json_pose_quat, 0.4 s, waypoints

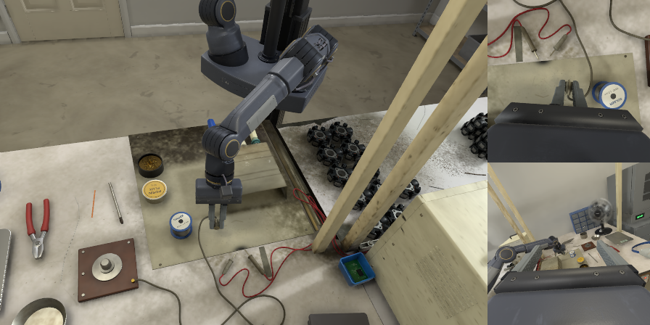R 417 -253 427, 79 61 -7, 59 -78 -22, 110. L 750 219 46, 35 20 -92, 55 -83 3, 14. Camera 1141 416 798, -61 -24 -75, -47 88 11
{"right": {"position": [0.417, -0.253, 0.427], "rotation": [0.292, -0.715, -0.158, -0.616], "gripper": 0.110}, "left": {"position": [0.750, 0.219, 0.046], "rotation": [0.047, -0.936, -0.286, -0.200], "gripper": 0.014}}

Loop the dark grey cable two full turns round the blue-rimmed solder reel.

{"right": {"position": [0.417, -0.254, 0.427], "rotation": [0.292, -0.714, -0.158, -0.616]}, "left": {"position": [0.790, 0.195, 0.193], "rotation": [0.023, -0.917, -0.206, -0.340], "gripper": 0.008}}
